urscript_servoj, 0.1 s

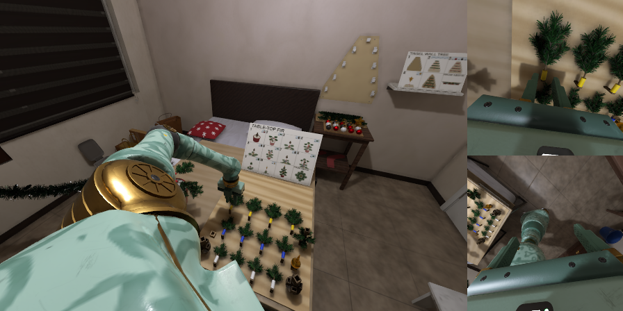R joints 126 55 -91 118 -107 130 -160, 338 -235 544, 0 0 -100, 0 -100 0, 110. L joints 47 74 -85 80 100 -58 58, 341 529 82, 0 -2 -100, 59 -81 2, 28. Torso joints 458. Base. Head 59 36. Camera 77 75 731, 42 69 -59, 85 -52 0
servoj([2.1952, 0.9583, -1.5830, 2.0661, -1.8714, 2.2771, -2.7980]) # right
rq_move(0) # right
servoj([0.8280, 1.2840, -1.4870, 1.3878, 1.7502, -1.0075, 1.0200]) # left
rq_move(191) # left
set_torso([0.458])
set_base([0.000, 0.000, 0.0000])
set_head([1.0243, 0.6306])

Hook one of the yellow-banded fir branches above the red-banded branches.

servoj([0.8212, 1.2766, -1.4877, 1.3752, 1.7462, -0.9952, 1.0098]) # left
set_base([0.000, 0.000, -0.0001])
